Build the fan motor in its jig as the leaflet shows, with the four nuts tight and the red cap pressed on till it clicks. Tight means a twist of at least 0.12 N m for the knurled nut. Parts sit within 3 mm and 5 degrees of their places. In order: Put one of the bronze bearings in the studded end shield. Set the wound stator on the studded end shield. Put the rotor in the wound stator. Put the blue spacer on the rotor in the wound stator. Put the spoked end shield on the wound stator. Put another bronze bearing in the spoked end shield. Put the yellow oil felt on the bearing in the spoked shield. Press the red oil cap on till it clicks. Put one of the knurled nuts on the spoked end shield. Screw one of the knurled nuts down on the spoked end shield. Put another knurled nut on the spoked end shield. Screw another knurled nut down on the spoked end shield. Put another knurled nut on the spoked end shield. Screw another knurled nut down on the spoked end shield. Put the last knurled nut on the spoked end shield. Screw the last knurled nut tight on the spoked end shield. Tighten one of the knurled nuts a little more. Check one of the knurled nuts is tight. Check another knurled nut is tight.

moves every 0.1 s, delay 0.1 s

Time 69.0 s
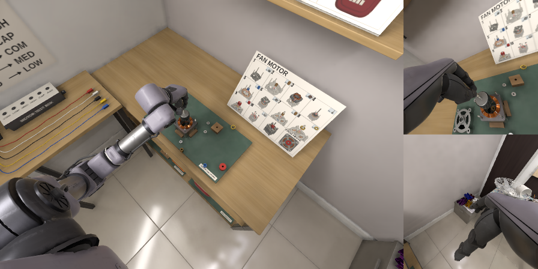C563 R609646215512594532594500465096t515488623i526605624m505606625r484606622l460602603e531653168 L482658361509599506461509408000t515459624i521449624m505445625r488457556l472459550e413642282 E543563

L500510500
L500510500
L500510500
L500509501
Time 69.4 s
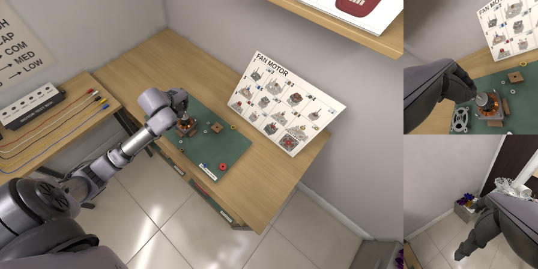C563 R609646216512594532594500465096t515488623i526605624m505606625r484606622l460602603e531653168 L482663361509599506461509408000t515459624i521449624m505445625r488457556l472459550e414644279 E543563

L500505500
hold
hold
hold
